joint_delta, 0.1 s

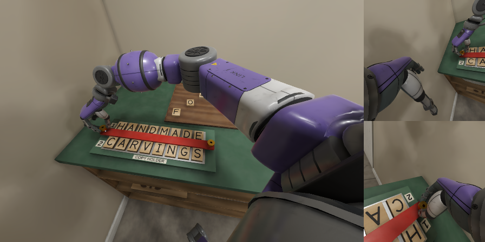R joints 113 23 -98 66 113 -48 -38, 611 -8 63, 0 1 -100, 32 95 1, 19, tips 14 29 125, 24 61 126, 6 63 125, -10 42 56. L joints 89 56 -30 132 66 -109 54, 445 221 247, 0 0 -100, -100 0 0, 96, tips 15 12 123, 21 -106 124, 4 -106 125, -13 -107 122. Torso joints 417. Base. Head -40 47. Camera 152 -51 447, 52 -44 -73, -64 -76 0

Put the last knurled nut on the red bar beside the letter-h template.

R503501501503499497504485t503519494i498489496m500493497r500499500 L501500500500500500500500
